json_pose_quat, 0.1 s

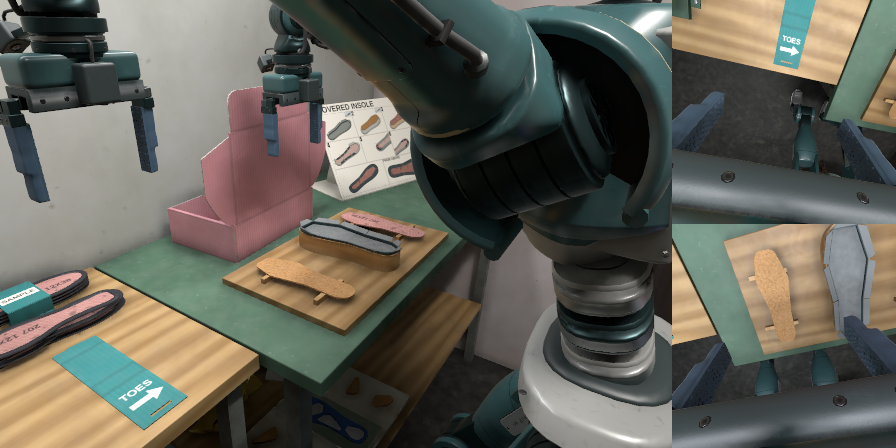R 501 -51 291, 0 0 -100, 0 -100 0, 110. L 450 338 338, 0 0 -100, 0 -100 0, 110. Base. Camera -16 569 483, 52 -75 -40, -82 -57 1
{"right": {"position": [0.501, -0.051, 0.291], "rotation": [0.001, 1.000, 0.000, -0.001], "gripper": 0.110}, "left": {"position": [0.450, 0.338, 0.338], "rotation": [0.001, 1.000, 0.001, 0.000], "gripper": 0.110}, "base": [0.000, 0.000, 0.000]}

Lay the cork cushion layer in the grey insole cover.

{"right": {"position": [0.500, -0.052, 0.291], "rotation": [0.000, 1.000, 0.000, 0.000]}, "left": {"position": [0.449, 0.337, 0.339], "rotation": [0.000, 1.000, 0.001, 0.000]}, "base": [0.004, 0.006, 0.006]}
